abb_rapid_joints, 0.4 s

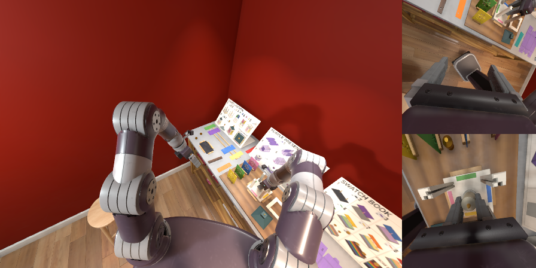R joints 23 67 18 80 48 15 71, 479 -319 85, 16 13 -98, 64 -77 0, 30. L joints 6 21 18 109 41 39 101, 430 135 345, 5 -41 -91, -63 -72 29, 94. Torso joints 889. Base. Camera 24 13 968, 70 13 -71, 18 -98 0
T_ROB_R: MoveAbsJ [22.7,66.8,17.6,80.1,47.8,14.5,71.5], vmax, fine, tool0;
T_ROB_R: g_MoveTo 30.4;
T_ROB_L: MoveAbsJ [6.1,21.5,18.2,108.6,41.4,39.0,101.2], vmax, fine, tool0;
T_ROB_L: g_MoveTo 94.0;
Set_torso [889.5];
Set_base [0.0,0.0,0.0];

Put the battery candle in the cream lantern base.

T_ROB_R: MoveAbsJ [22.7,67.6,17.5,79.3,47.9,14.5,71.4], vmax, fine, tool0;
T_ROB_R: g_MoveTo 0.0;
T_ROB_L: MoveAbsJ [6.1,21.6,18.1,108.4,41.3,39.1,101.3], vmax, fine, tool0;
Set_base [0.0,-0.1,0.0];
